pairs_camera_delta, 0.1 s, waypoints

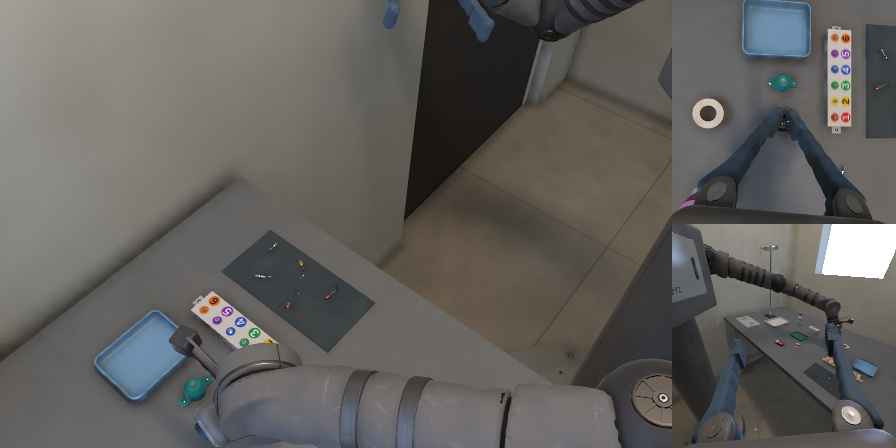R 142 -278 896, 11 81 -58, -97 -5 -25, 124. L -142 237 837, -30 31 90, 75 -51 42, 4. Camera 831, -1 -64 -77

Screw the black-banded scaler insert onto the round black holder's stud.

R: position x=+0 y=+0 z=+0 | L: rotation rx=+0.0 ry=+2.2 rz=+2.7 grip=-4
